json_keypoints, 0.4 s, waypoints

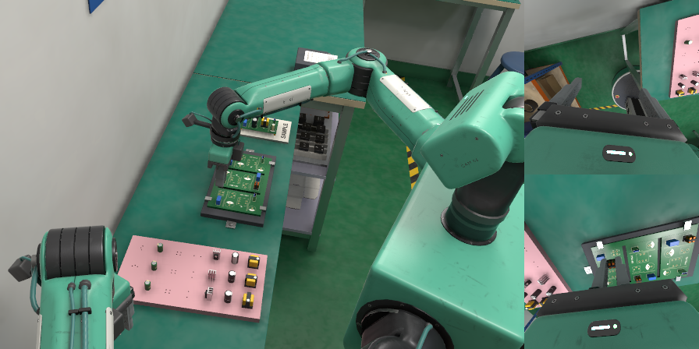R 584 -184 76, 1 0 -100, 33 -95 0, 15. L 439 375 224, 0 0 -100, 0 -100 0, 110. Camera 109 632 915, 31 -69 -65, -86 -49 11
{"right": {"points": [583.4, -184.9, 196.5, 578.6, -167.9, 76.5, 589.9, -200.7, 76.4]}, "left": {"points": [439.4, 375.4, 343.8, 439.3, 310.3, 223.9, 439.2, 440.3, 223.8]}}

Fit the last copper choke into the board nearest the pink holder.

{"right": {"points": [585.5, -191.6, 172.2, 583.0, -182.8, 52.1, 590.5, -201.3, 52.3]}, "left": {"points": [439.8, 375.9, 343.2, 439.7, 310.9, 223.2, 439.6, 440.9, 223.2]}}
